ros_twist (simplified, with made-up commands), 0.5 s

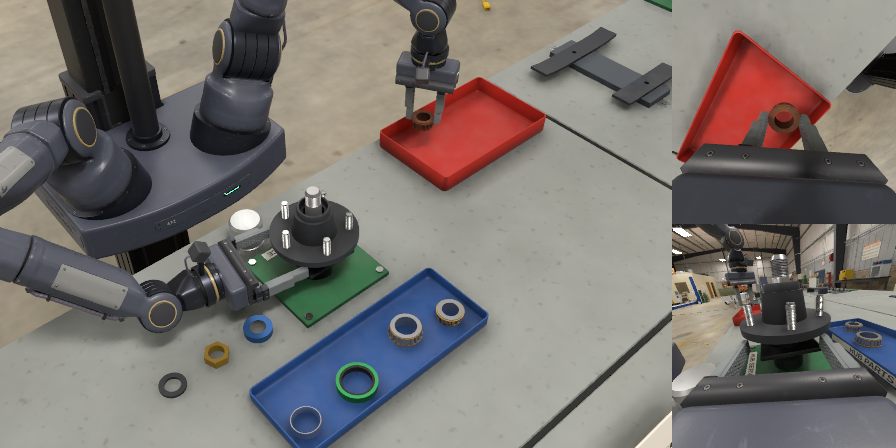R 452 -13 75, 16 99 -1, 99 -16 0, 100. L 349 408 91, 0 -1 -100, -85 -52 0, 45. Base. Camera 1170 -498 994, -55 45 -70, 64 76 -1

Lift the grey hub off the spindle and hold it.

right_twist: {linear: {x: 0.016, y: 0.096, z: -0.001}, angular: {x: 0.01, y: -0.01, z: 0.00}}
right_gripper: {position: 0.060}
left_twist: {linear: {x: -0.001, y: 0.005, z: -0.114}, angular: {x: 0.00, y: 0.01, z: -0.04}}
left_gripper: {position: 0.060}
cmd_vel: {linear: {x: 0.000, y: 0.000}, angular: {z: 0.000}}
